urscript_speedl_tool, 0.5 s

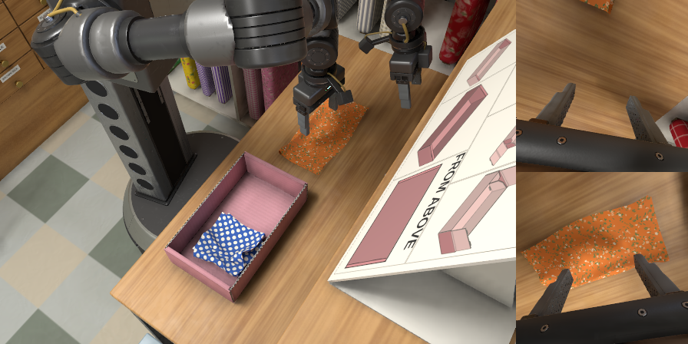R 73 823 698, 3 100 -1, -71 1 -70, 85. L 280 809 748, 21 97 -15, 44 4 90, 71. Base. Camera 887, -6 83 56, 100 8 0

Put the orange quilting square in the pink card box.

speedl(in_tool([0.007, -0.026, 0.003, -0.02, -0.04, -0.30]), a=5) # right
rq_move(51) # right
speedl(in_tool([-0.030, 0.012, 0.007, 0.01, 0.00, 0.27]), a=5) # left
rq_move(81) # left
set_base([0.000, 0.000, 0.000])
